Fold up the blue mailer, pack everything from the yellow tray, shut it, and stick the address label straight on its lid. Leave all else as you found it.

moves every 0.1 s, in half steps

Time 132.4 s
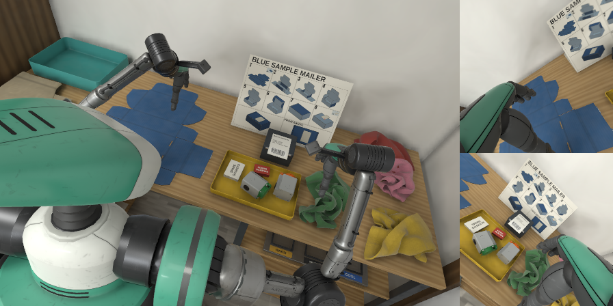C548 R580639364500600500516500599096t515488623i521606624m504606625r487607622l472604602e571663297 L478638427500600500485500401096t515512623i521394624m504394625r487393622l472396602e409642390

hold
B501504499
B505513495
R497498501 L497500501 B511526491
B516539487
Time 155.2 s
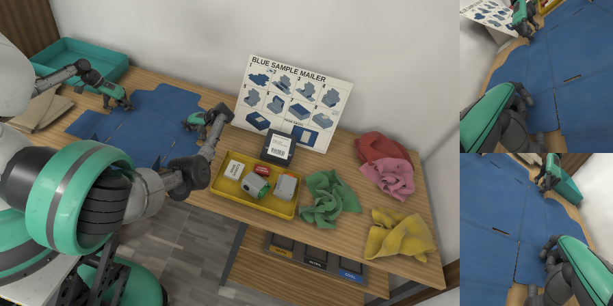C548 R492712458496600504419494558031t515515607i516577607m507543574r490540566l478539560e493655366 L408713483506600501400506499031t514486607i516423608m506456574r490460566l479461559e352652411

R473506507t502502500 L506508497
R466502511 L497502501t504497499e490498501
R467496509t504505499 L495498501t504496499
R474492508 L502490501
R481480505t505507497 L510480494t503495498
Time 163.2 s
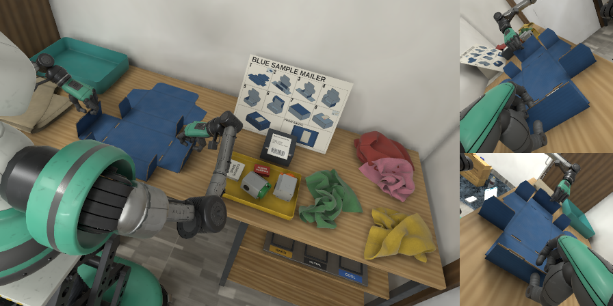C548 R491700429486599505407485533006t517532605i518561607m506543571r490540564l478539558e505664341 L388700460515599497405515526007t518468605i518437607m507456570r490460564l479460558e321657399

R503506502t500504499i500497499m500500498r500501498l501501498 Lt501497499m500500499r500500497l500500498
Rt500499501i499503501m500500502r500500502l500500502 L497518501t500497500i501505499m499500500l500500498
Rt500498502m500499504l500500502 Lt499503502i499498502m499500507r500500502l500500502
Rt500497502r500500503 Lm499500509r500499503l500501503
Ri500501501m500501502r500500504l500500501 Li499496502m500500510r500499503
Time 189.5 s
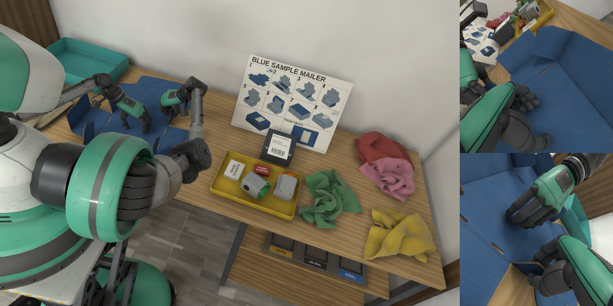C548 R467702475505595529401500516004t515536624i521558625m504553625r487552621l472554609e494656378 L432709455500600500401500513052t515487624i521420625m504420625r487420622l472417609e356660398

R496492479535500495500t500498501i500497501
R498492480535500495500i500496500m500499499
R495494481534500497500i500495500
R495496481534500497500i500495500
R497498482535500495500t501511497i500497498m500498499
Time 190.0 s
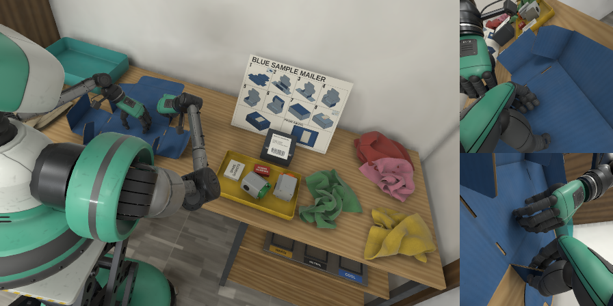C548 R466700472509584554401500516003t515534625i521553626m504551625r487551621l473553609e501667362 L432709455500600500401500513052t515487624i521420625m504420625r487420622l472417609e356660398

R498500480535500495500t502519493i499493496m500495498
R496500479535500495500t502524491i499491495m500493497r500496500l500496500
R496498479528500495500t502521492i499490496m501492497
R495498476515500497500m501492496r501496498
R494500474m501491496r502494497 L498502499t499499500
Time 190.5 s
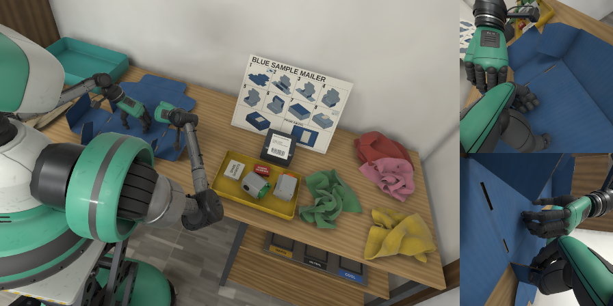C548 R465699467512565575401500516000t515539624i521552624m504551626r487550622l473549609e504672349 L432709455500600500401500513052t515487624i521420625m504420625r487420622l472417609e356660398

R493504473 Lm499499500
R494506474r501497498
R494508474
R497514473
R496520475500500500500r499500500
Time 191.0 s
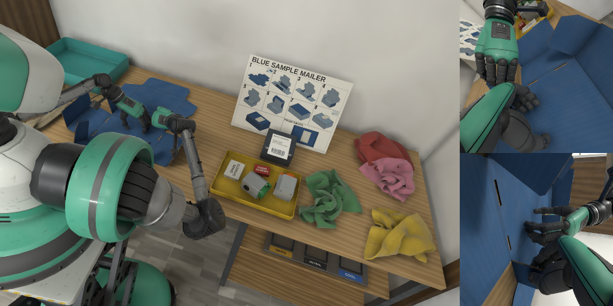C548 R464700461512564576401500516000t515539624i520552625m503550625r488548620l473549609e506673343 L432709455500600500401500513052t515487624i521420625m504419625r487420622l472417609e355661398

R496524479
R496530486
R498532492
R499534495496500500500m501493495r501499500
R499534495t505521492i500490496m501495497
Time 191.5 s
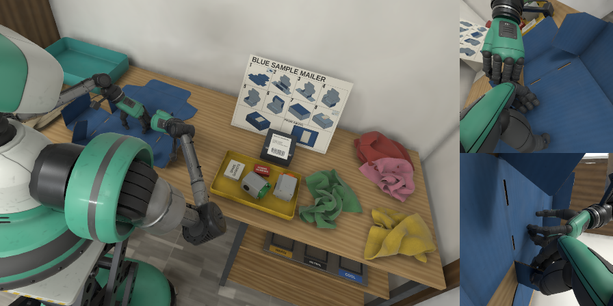C548 R464702459512563577401499516000t512539624i520553625m503550625r487549621l473549609e506674340 L432709455500600500401500513052t515487624i521420625m504419625r487420622l472417609e356661398

hold
Lt501500500
hold
hold
L499466502i500501500
L496430500t500498500i500503500m500503500r500502500l500502500
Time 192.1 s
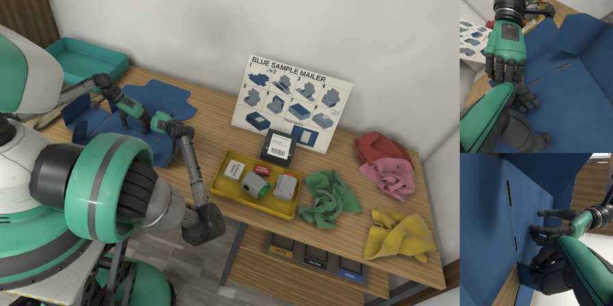C548 R463703458512562577401499517000t510539623i521553625m503550625r488549621l473549609e506674340 L432707455500600500401500513052t515487624i521420625m504419625r487420622l472417609e355660398

L492402502t500495500m500501500
L486400501t500487499i500506500m501503500r500504500l500504500
R499522497486498501500 L476400498503502499500t500497500i500503500m500504500
R501522498476498502500 L463412488507502500500t500497500i500503500m500503500r500504500l500504500
R501522498471498502500 L438444476518502497500t500502501l500501500
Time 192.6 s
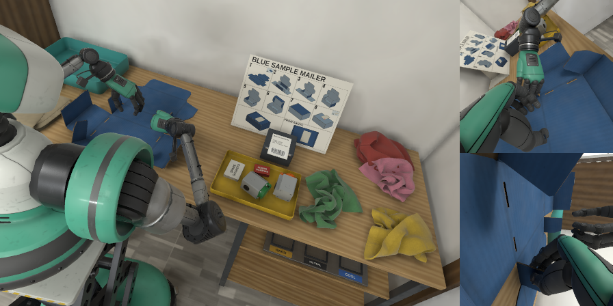C548 R464703458511567573401499516000t510539623i521553625m503550625r488549621l473549609e506673342 L427682454500600504401500513039t515479624i521425625m504424625r487424622l472422609e348656401

R500522500471500502500 L416480461525502496500t500499500r500503500l500503500
R498522499471500502500 L405506453529502494500t500492499i500505499m500503500
R498518499473498503500 L403514452529502494500t500499500i500502500m500504500r500502500l500503500
R501520498480498502500 L403518452531502495500t500497500i500502500m500501500
L411518454529502494500t500503500i500499500m500501500
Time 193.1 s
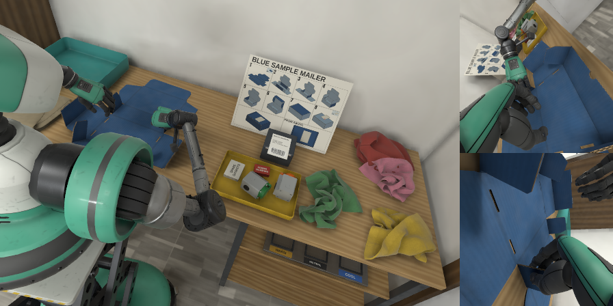C548 R463703459509579560401499516000t511539623i521554625m503550625r488549621l473549609e506671349 L404681443506596529401501515033t515476624i521429625m504427625r487428622l472426609e320660383

L443512470518502497500t500502500m500501500
L478506490507502500500
L499502502
hold
hold
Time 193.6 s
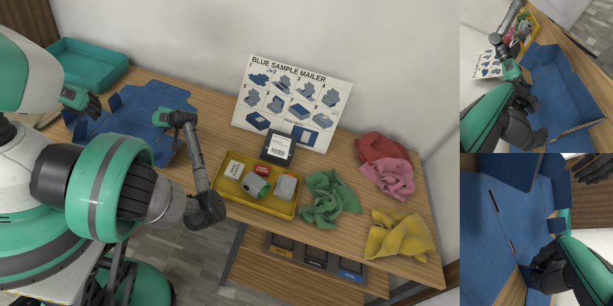C548 R464703459509580560401499516000t511539623i521554625m503550625r488548621l473549609e506671349 L397682439508592537401501516034t515477624i521428625m504428625r487428622l472426609e311659375

hold
hold
L502502501
hold
L502502501
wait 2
R500514496t506530485i499484492m501491495r500498499 L484512504500512500500i500499500r500501500l500501500
